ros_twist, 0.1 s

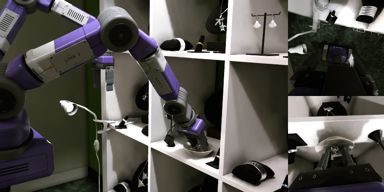R 630 -278 32, 62 11 -78, -18 98 0, 35. L 452 94 203, 0 0 -100, 0 -100 0, 94. Camera -122 -995 391, 57 80 -18, 81 -58 1

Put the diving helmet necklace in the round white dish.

right_twist: {linear: {x: -0.001, y: -0.003, z: -0.005}, angular: {x: 0.00, y: 0.00, z: 0.00}}
right_gripper: {position: 0.030}
left_twist: {linear: {x: 0.000, y: -0.001, z: 0.000}, angular: {x: 0.00, y: 0.00, z: 0.00}}
left_gripper: {position: 0.094}
